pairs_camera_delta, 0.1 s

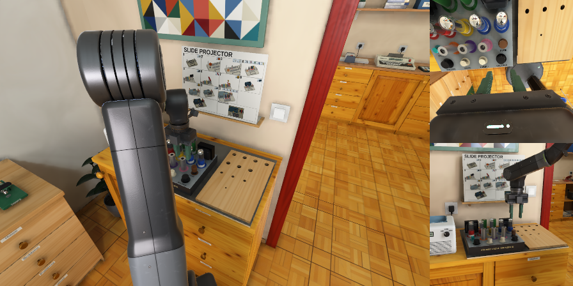R -124 46 785, 0 82 58, 89 27 -37, 39. Base. Camera 689, 0 -81 -58

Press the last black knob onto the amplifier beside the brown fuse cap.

done
